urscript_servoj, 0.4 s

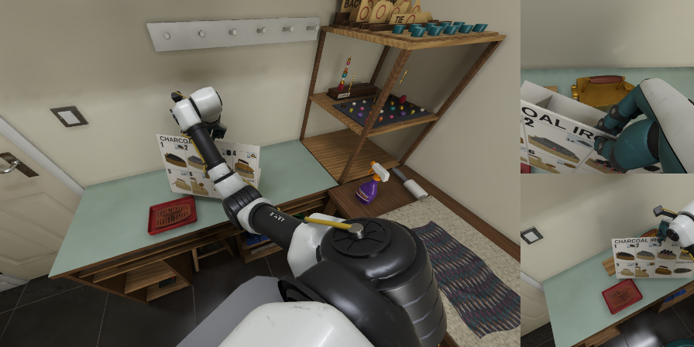R joints 49 3 83 -11 -103 53, 621 -275 352, 14 31 -94, 60 -78 -16, 0, tips 14 37 124, 23 49 125, 6 50 125, -10 43 56, -22 42 51. Torso joints 458. Base. Camera 55 -56 761, 52 -46 -72, -66 -75 0
servoj([0.8623, 0.0441, 1.4489, -0.1888, -1.7893, 0.9215])
rq_move(255)
set_thumb([0.014, 0.037, 0.124])
set_index([0.023, 0.049, 0.125])
set_middle([0.006, 0.050, 0.125])
set_ring([-0.010, 0.043, 0.056])
set_little([-0.022, 0.042, 0.051])
set_torso([0.458])
set_base([0.000, 0.000, 0.0000])

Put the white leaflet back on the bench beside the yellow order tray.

servoj([0.7216, 0.2538, 1.6801, 0.1188, -1.8570, 0.8121])
rq_move(254)
set_thumb([0.018, 0.058, 0.115])
set_index([0.021, 0.041, 0.122])
set_middle([0.005, 0.041, 0.120])
set_base([0.000, 0.000, -0.0003])
